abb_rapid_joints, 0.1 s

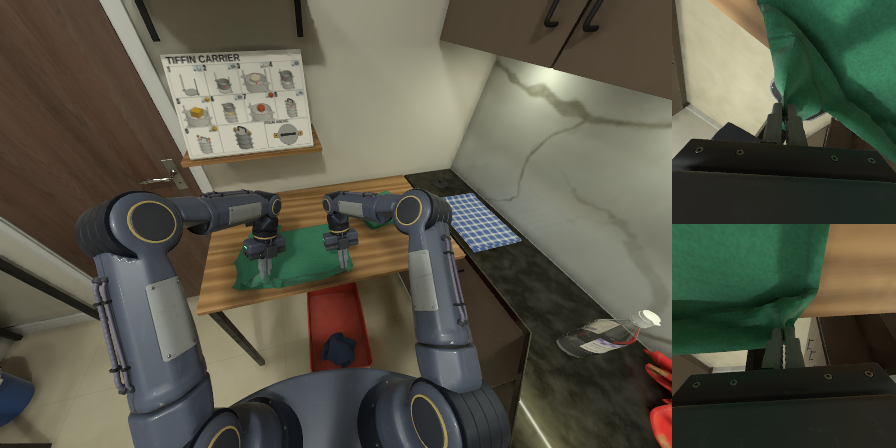R joints -5 65 14 64 -26 87 21, 497 -90 59, -46 -7 -89, 15 -99 0, 3. L joints -7 46 5 83 -25 84 62, 448 163 121, -41 16 -90, 49 -79 -36, 5. Torso joints 548. Base. Head -7 46. Camera 54 -10 723, 69 -8 -72, -12 -99 0
T_ROB_R: MoveAbsJ [-5.2,64.6,14.4,64.5,-26.4,87.3,21.4], vmax, fine, tool0;
T_ROB_R: g_MoveTo 3.2;
T_ROB_L: MoveAbsJ [-7.4,46.4,5.5,83.4,-25.2,83.6,61.7], vmax, fine, tool0;
T_ROB_L: g_MoveTo 4.6;
Set_torso [548.2];
Set_base [0.0,0.0,0.0];
Set_head [-6.9,45.7];

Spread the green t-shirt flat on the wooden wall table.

T_ROB_R: MoveAbsJ [-5.0,62.9,14.4,67.8,-26.9,84.0,22.3], vmax, fine, tool0;
T_ROB_R: g_MoveTo 0.0;
T_ROB_L: MoveAbsJ [-8.2,43.2,5.1,89.3,-26.6,78.2,64.2], vmax, fine, tool0;
T_ROB_L: g_MoveTo 6.8;
Set_base [0.1,-0.1,0.0];
